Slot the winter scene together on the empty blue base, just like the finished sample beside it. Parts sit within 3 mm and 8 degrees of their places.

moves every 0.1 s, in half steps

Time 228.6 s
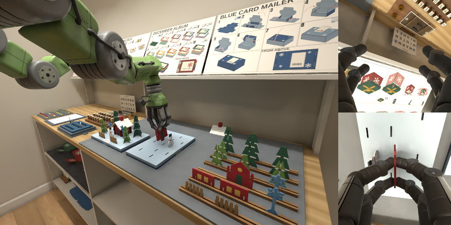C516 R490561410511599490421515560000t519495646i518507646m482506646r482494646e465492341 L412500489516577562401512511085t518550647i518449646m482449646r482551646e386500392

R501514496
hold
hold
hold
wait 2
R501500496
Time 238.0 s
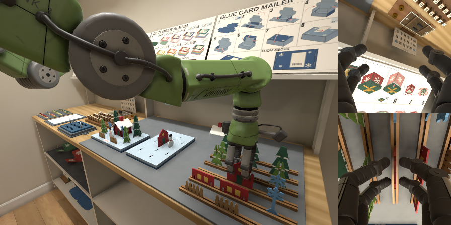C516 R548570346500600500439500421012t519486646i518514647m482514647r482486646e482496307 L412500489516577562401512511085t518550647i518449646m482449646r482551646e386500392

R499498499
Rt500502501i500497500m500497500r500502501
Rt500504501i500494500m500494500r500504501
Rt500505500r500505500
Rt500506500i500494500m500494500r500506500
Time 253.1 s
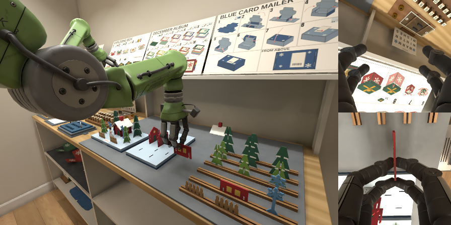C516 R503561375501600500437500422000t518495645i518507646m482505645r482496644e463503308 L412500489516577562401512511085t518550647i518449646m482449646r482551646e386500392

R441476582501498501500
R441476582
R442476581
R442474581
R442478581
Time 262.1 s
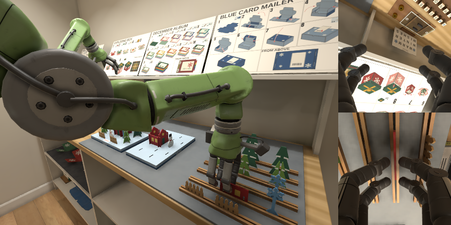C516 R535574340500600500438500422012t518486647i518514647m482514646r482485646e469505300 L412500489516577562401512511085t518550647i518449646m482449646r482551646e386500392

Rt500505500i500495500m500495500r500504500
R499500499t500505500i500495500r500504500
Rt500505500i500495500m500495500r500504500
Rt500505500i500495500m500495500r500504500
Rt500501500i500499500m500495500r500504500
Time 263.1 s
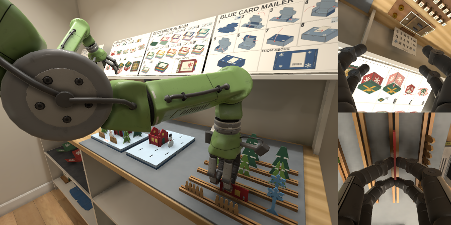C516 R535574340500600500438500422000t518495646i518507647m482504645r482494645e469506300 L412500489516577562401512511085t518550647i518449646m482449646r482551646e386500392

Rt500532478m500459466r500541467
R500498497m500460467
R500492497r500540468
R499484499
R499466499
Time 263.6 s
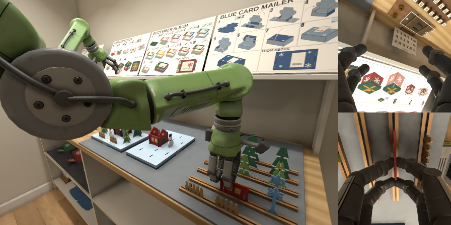C516 R535572340500600500438500422000t518495646i518507647m482504645r482495645e469505299 L412500489516577562401512511085t518550647i518449646m482449646r482551646e386500392

R500444500
R497420503
R493404510500500500500
R479408533
R462426558
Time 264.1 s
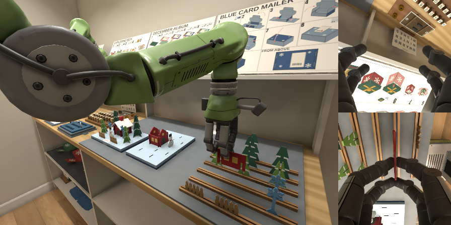C516 R532551345501600501437501422000t518495646i518507647m482504645r482495645e469500300 L412500489516577562401512511085t518550647i518449646m482449646r482551646e386500392

R452456579
R446482591
R442496595
R441498596
R442498595
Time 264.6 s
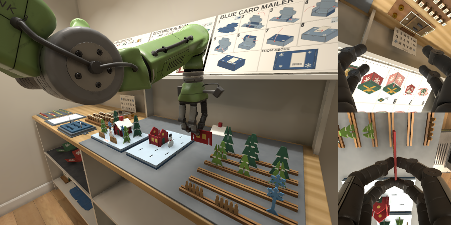C516 R517547369500600499437500422000t518495646i518507647m482504645r482495645e469498309 L412500489516577562401512511085t518550647i518449646m482449646r482551646e386500392

R441498593
R441500593
R442498595
R442498595
R442498595
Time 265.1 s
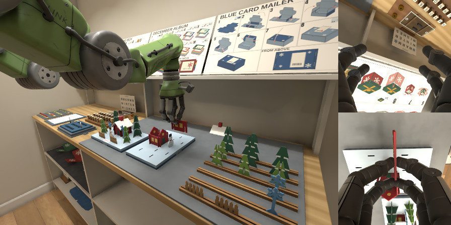C516 R502547395500600499438499422000t518495646i518507647m482504645r482495645e469496324 L412500489516577562401512511085t518550647i518449646m482449646r482551646e386500392

R442500595
R442500595
R444508593
R448518586
R463532559
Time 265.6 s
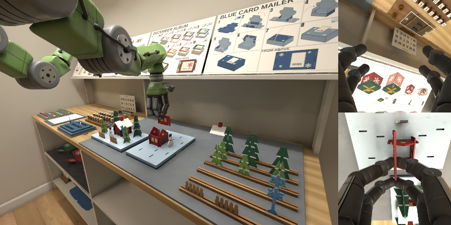C516 R488549418500600499438499422000t518495646i518507647m482504645r482495645e467488344 L412500489516577562401512511085t518550647i518449646m482449646r482551646e386500392

R482540530
R494532508
R500514500
hold
hold
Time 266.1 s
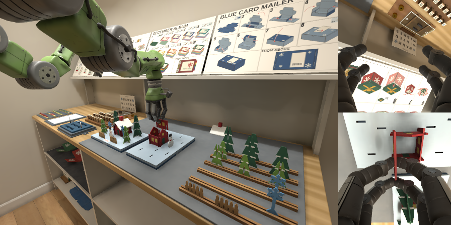C516 R486556422500600500438500422000t518495646i518507647m482504645r482495645e467488347 L412500489516577562401512511085t518550647i518449646m482449646r482551646e386500392

hold
R500500497
hold
hold
R503498494
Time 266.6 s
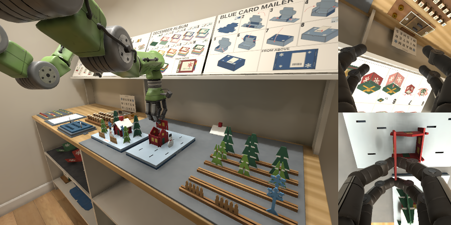C516 R486556422500600500438500422000t518495646i518507647m482504645r482495645e467488347 L412501490516577562401512511085t518550647i518449646m482449646r482551646e386500392

hold
hold
hold
R500504497496500504500
R500508500492500506500t500530479i500455463
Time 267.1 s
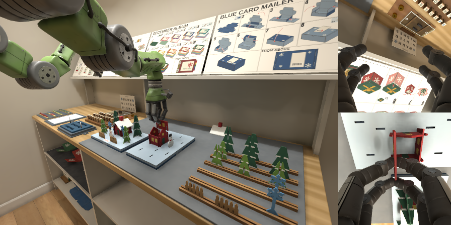C516 R486557422498600498438497422000t518495646i518507647m482504645r482495645e467487348 L412500489516577562401512511085t518550647i518449646m482449646r482551646e386500392

R500508500
R500508497499500501500
R500508494
R501506496
hold
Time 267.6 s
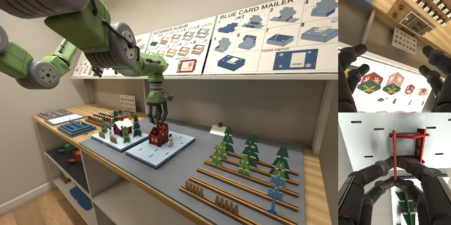C516 R486559422497600496438495422000t518495646i518507647m482504645r482495645e468485350 L412500489516577562401512511085t518550647i518449646m482449646r482551646e386500392

hold
hold
R500516497
R499532496
R499532496
R500520497501500501500
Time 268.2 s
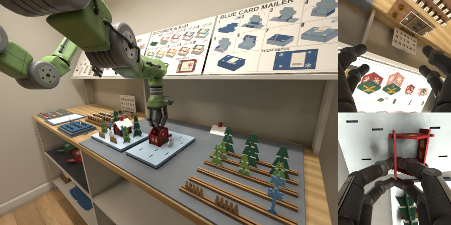C516 R486564422497600496438495422000t518495646i518507647m482504645r482495645e468485351 L412501489516577562401512511085t518550647i518449646m482449646r482551646e386500392

R500522497
R501524496
R500522494
R500514497t500523486i500463474m500468477r500532478
Rt500508496i500486493m500488494r500512494
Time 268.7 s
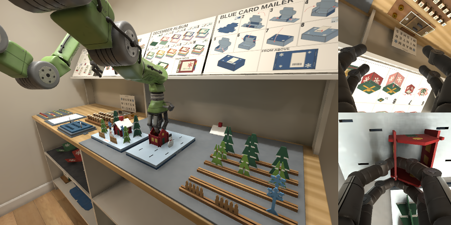C516 R486570422497600496438495422000t519495646i518507647m482504645r482495645e469484353 L412500489516577562401512511085t518550647i518449646m482449646r482551646e386500392

Rt500499500i500500501m500500501r500500501
Rt500499500i500501500m500501500r500499500
Rt500499500i500501500m500501500r500499500
Rt500498500i500502499m500501499r500499499
Rt500495499i500505499m500505499r500495499
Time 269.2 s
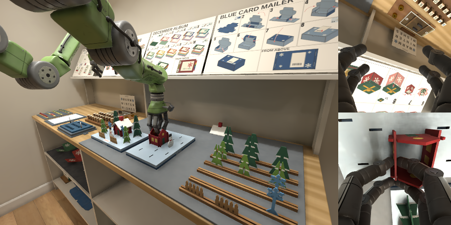C516 R486570422497600496438495422002t519492646i518510647m482507646r482492646e469484353 L412501489516577562401512511085t518550647i518449646m482449646r482551646e386500392

Rt500493500i500506499m500507500r500495500
Rt500495500i500504500
Rm500504501r500497501
R500494494
R501476496
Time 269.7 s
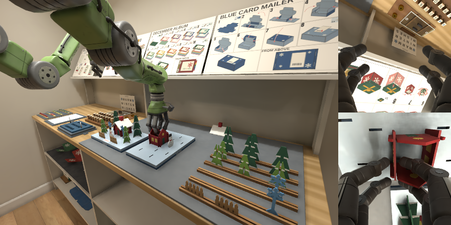C516 R486570422497600496438495422013t519486646i518515647m482513646r482486646e469485353 L412500489516577562401512511085t518550647i518449646m482449646r482551646e386500392

R500456497
R500444494m500501500
R501442487
R513446462
R525454432
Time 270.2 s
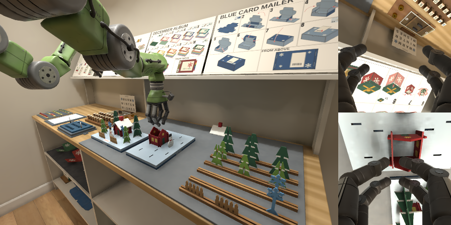C516 R487557419497600497438496422013t519486646i518515647m482514646r482486646e468488346 L412501490516577561401512511085t518550647i518449646m482449646r482551646e386500392

R534470409499500499500
R539486398500500497500
R541498394
R541502394
R539502395499500499500
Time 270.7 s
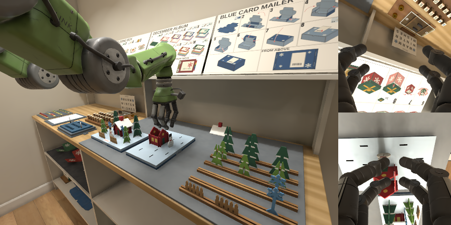C516 R497553394498600499438498422013t519486646i518515647m482515646r482486646e467498324 L412500489516577562401512511085t518550647i518449646m482449646r482551646e386500392

R539502395
R541502397
R542504395500500500500
R539512395
R538522397499500499500
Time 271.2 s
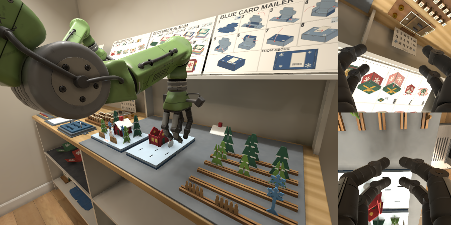C516 R508554367499600500437499422013t519486646i518515647m482515646r482486646e464503305 L412500489516577562401512511085t518550647i518449646m482449646r482551646e386500392

R538536402
R535548408499500499500
R528548426500500497500
R520542446
R510524470
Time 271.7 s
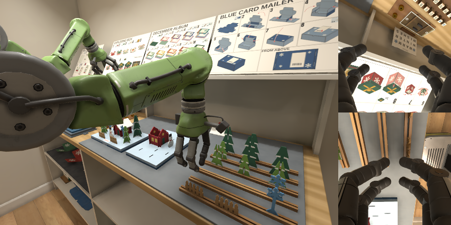C516 R516564346500600500438500422013t519486646i518515647m482515646r482486646e459506295 L412500489516577562401512511085t518550647i518449646m482449646r482551646e386500392

hold
hold
R499500499
R499502496
R496508479500496500500
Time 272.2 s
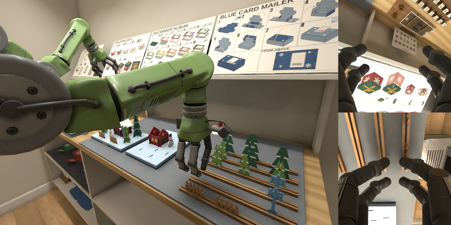C516 R516566345500600500438500422013t519486646i518515647m482515646r482486646e458506294 L412500489516577562401512511085t518550647i518449646m482449646r482551646e386500392

R493516462500494500500
R493534465
R494546477500498500500
R497542492
R500530497
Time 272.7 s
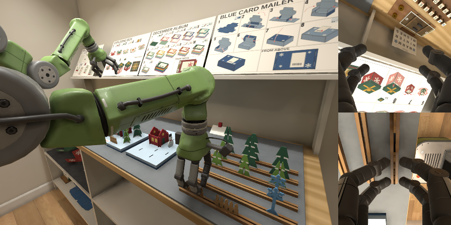C516 R515574339500600500440500420013t519486646i518515647m482515646r482486646e455508291 L412500489516577562401512511085t518550647i518449646m482449646r482551646e386500392

R501516499
R499504499
hold
Rt500502500i500497500m500498500r500502500
Rt500504500i500495500m500496500r500505500
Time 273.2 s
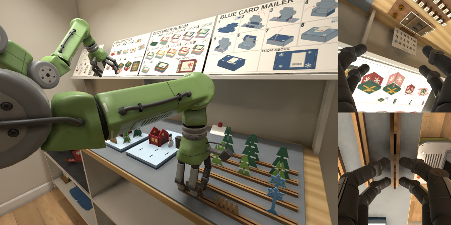C516 R515577339500600500440500420012t519486646i518514647m482514646r482486646e455509291 L412500489516577562401512511085t518550647i518449646m482449646r482551646e386500392

Ri500495500m500496500
Rt500504501i500495500m500495500r500505500
Rt500504501i500495500m500495500r500505500
Rt500504500i500495500m500495500r500505500
Rt500505500i500499500m500498500r500500499
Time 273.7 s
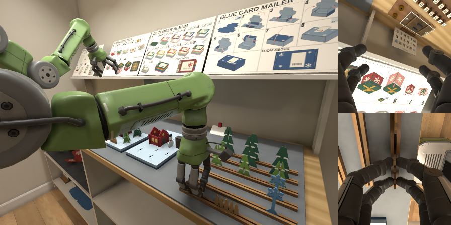C516 R515577339500600500440500420001t519492647i518509647m482508647r482492647e455509291 L412500489516577562401512511085t518550647i518449646m482449646r482551646e386500392

Rt500512494i500481490m500483491r500518491
Rt500524485i500465476m500467477r500534477
R500494497t500531477i500455463m500458465r500543465
R500484497i500457465m500459467r500542467
R500466500500506500500t500529479r500541467
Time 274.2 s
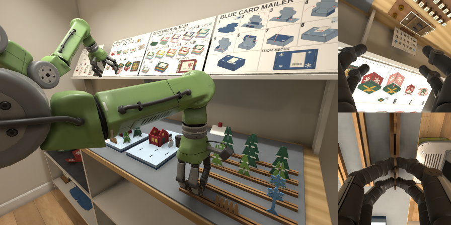C516 R515575339500600500440500420000t519495645i518507646m482506645r482495645e454508291 L412500489516577562401512511085t518550647i518449646m482449646r482551646e386500392

R499452504501514501500
R499450518501524501500t500528480
R499458535500534503500
R500474551501538504500
R499488558501538504500
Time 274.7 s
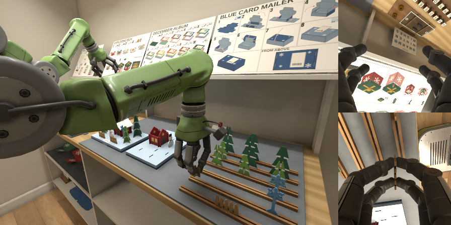C516 R515565346499600501423500437000t519495645i518507646m482506645r482495645e458507294 L412500489516577562401512511085t518550647i518449646m482449646r482551646e386500392

R499496561501538504500
R497498562501538504500
R497498562501538504500
R499498561503538503500
R499498561503536503500
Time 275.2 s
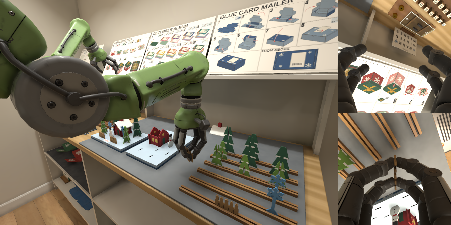C516 R514564362496600502407497464000t519495645i518507646m482506645r482495645e466506304 L412500489516577562401512511085t518550647i518449646m482449646r482551646e386500392

R497498559501536504500
R499498561501538504500
R499498561501538504500
R499498561501538504500
R499498561501538504500
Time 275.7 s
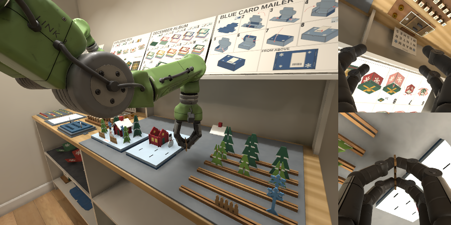C516 R514564380493600504400493502000t519495645i518507646m482506645r482495645e472504316 L412500489516577562401512511085t518550647i518449646m482449646r482551646e386500392

R499498561501538504500
R499498561501538504500
R497498562501538504500
R497498559500538506500
R497500559500538506500
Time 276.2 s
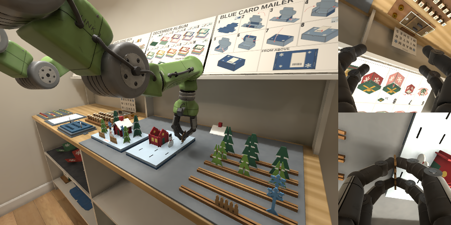C516 R513564397491599506408489536000t519495645i518507646m482506645r482495645e477499328 L412500489516577562401512511085t518550647i518449646m482449646r482551646e386500392

R499506558500536506500
R500520542500532503500i500456464r500540468
R500530525500526503500
R499526510501516501500
R500512500
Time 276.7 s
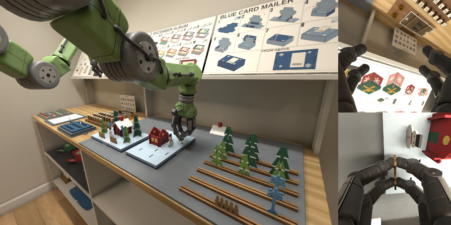C516 R513569408489599507420487559000t519495645i518507646m482506645r482495645e481494337 L412501489516577562401512511085t518550647i518449646m482449646r482551646e386500392

hold
hold
hold
hold
R499506496503502503500
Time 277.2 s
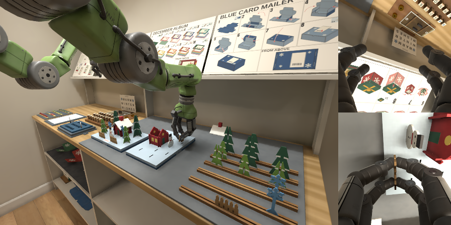C516 R513570408489599508421486559000t519495645i518507646m482506645r482495645e481494337 L412500489516577562401512511085t518550647i518449646m482449646r482551646e386500392

R497512494506504506500
R497512494
R500506497
hold
R501500496
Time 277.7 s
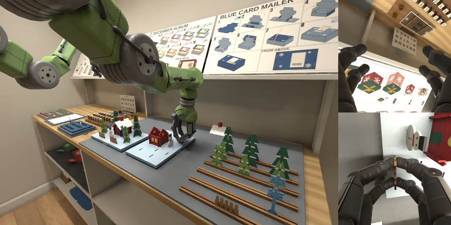C516 R513573408487599511422483560000t519495645i518507646m482506645r482495645e481495336 L412500489516577562401512511085t518550647i518449646m482449646r482551646e386500392

R503500494
R503500494
R503500494
R504500493
hold
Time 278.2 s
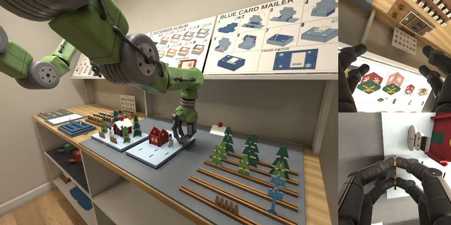C516 R513573407487598511422483560000t519495645i518507646m482506645r482495645e482495336 L412500489516577562401512511085t518550647i518449646m482449646r482551646e386500392

R501502496497500497500
R494504500490500487500
R489504506483500480500
R490500504486500483500
hold
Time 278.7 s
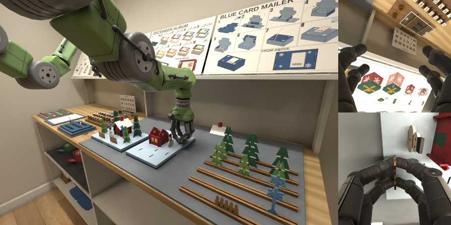C516 R512574408496600503421495561000t519495645i518507646m482506645r482494645e479493340 L412500489516577562401512511085t518550647i518449646m482449646r482551646e386500392

hold
hold
hold
hold
hold
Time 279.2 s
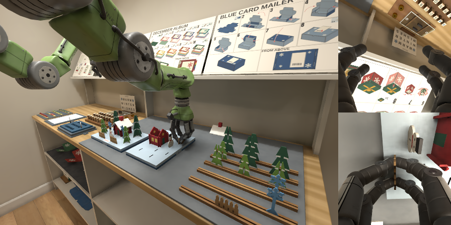C516 R512574408498600502421497561000t519495645i518507646m482506645r482495645e479493340 L412500489516577562401512511085t518550647i518449646m482449646r482551646e386500392

R499498499
hold
hold
R497500497499500499500
R496504499499500496500
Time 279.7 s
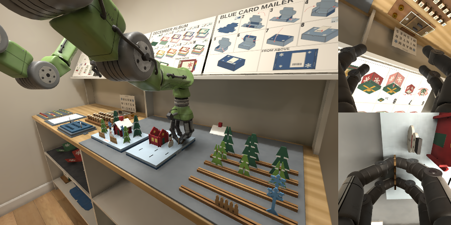C516 R512574408498600502421498561000t519495645i518507646m482506645r482494645e479493340 L412500489516577562401512511085t518550647i518449646m482449646r482551646e386500392

R499506499
R499506499t500522486i500464475m500467477r500532478
R499504499t500508496i500486493m500487494r500512494
Rt500499500i500501500m500500501r500500501
Rm500501500r500499500
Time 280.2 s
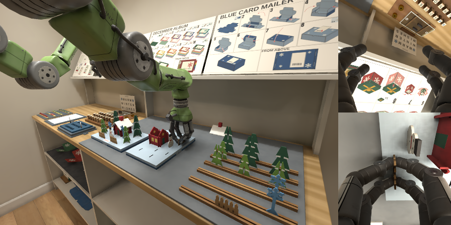C516 R512575408500600501421499561000t519493646i518509646m482508646r482492646e478493341 L412500489516577562401512511085t518550647i518449646m482449646r482551646e386500392

Rt500499500i500501500m500502500
Rt500499499i500501499m500502499r500499499
Rt500495500i500505500m500505500r500496500
Rt500494500i500506500m500505500r500494500
Rt500495501i500504501m500504501
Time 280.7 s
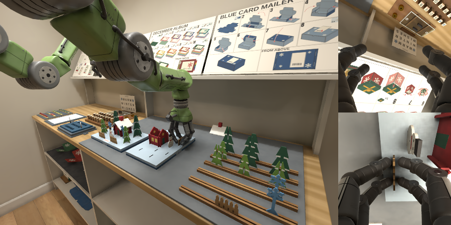C516 R512575408499600501421499561009t519488646i518513646m482512646r482488646e478493341 L412501489516577562401512511085t518550647i518449646m482449646r482551646e386500392

hold
R501494496
R501476496r500500501
R501456496500498500500
R501446490500490500500
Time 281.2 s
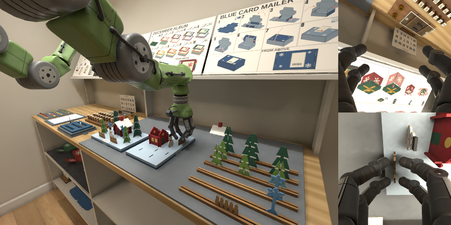C516 R512569408500600501420499560013t519486647i518515647m482514647r482485647e478494339 L412501489516577562401512511085t518550647i518449646m482449646r482551646e386500392

R503448477499480501500
R510464459499472501500
R515480442500466500500
R515494434500464500500
R517498432499464499500
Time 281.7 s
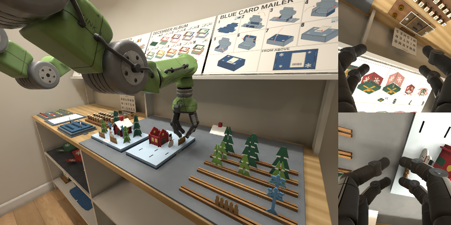C516 R515563396499600502407499536013t519486647i518515647m482514647r482486647e476499329 L412500489516577562401512511085t518550647i518449646m482449646r482551646e386500392

R520500432497464500500
R518500433497462500500
R517500435499462499500
R517500432500464500500
R517500432500464500500
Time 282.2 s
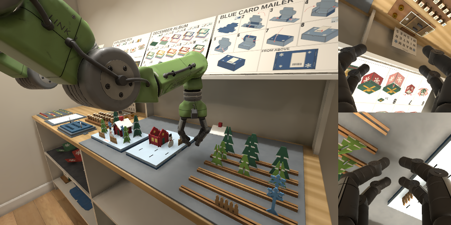C516 R520563380499600501400499505013t519486647i518515647m482514647r482486647e474503317 L412500489516577562401512511085t518550647i518449646m482449646r482551646e386500392

R515500434499464499500
R517500435497464500500
R518500433497464500500
R518500433500464500500
R517500435500464500500e489496469 Le501502501
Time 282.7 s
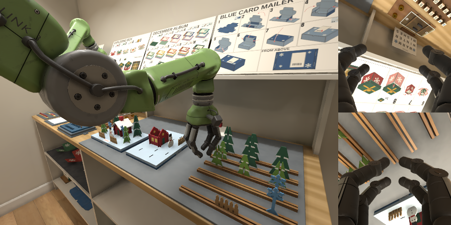C516 R525563361499600501405500469013t519486647i518515647m482514647r482486647e470505307 L412500489516577562401512511085t518550647i518449646m482449646r482551646e386500392

R517500435499462499500
R517500435499462499500
R517500432499464499500
R515502434500464500500
R517504435500464500500
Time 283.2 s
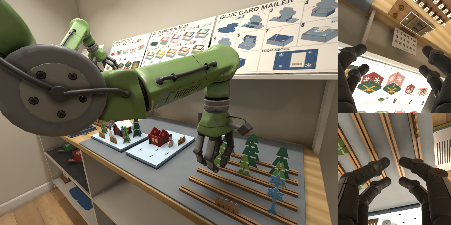C516 R529563345500600501419500441013t519486647i518515647m482514647r482486647e467504300 L412500489516577562401512511085t518550647i518449646m482449646r482551646e386500392

R517508435499464499500
R515510442499466499500
R513512450497472500500
R507508470497484500500
hold
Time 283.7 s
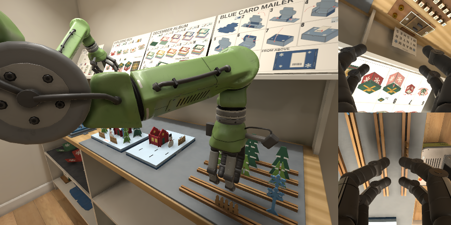C516 R533566332500600500438500422013t519486647i518515647m482514647r482486647e465504296 L412500489516577562401512511085t518550647i518449646m482449646r482551646e386500392

hold
hold
hold
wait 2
R500500500
hold
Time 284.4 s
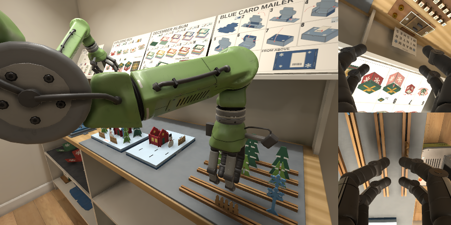C516 R533566332500600499438499422013t519486647i518515647m482514647r482486647e465504296 L412500489516577562401512511085t518550647i518449646m482449646r482551646e386500392

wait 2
R500498497 L499500499
R500496497e500504500 L499508499e501508501
Re500514500 L499518499e501520501
Re503522500 L500526497e501528501
Re504522501 L500530497e500530500
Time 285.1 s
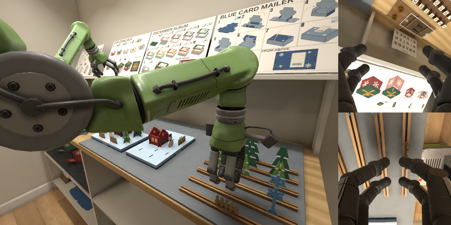C516 R533565332500600500438500422013t519486647i518515647m482514647r482486647e465507296 L412504489516577562401512511085t518550647i518449646m482449646r482551646e386504392

R499500499e504520501 L499530499e500528500
Re504518501 L497526497e500526500
R499500499e504516501 L497518497e501522504
Re504510501 Le501512504
hold
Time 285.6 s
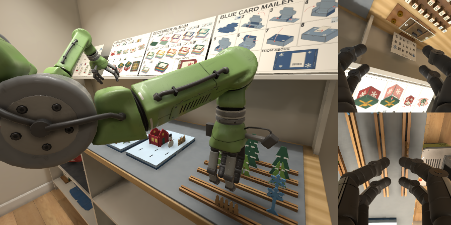C516 R533566332500600499437500422013t519486647i518515647m482514647r482486647e466511296 L412511489516577562401512511085t518550647i518449646m482449646r482551646e386510392

hold
hold
hold
R497500497
R494500494 B502500500
R491498489 B506500500
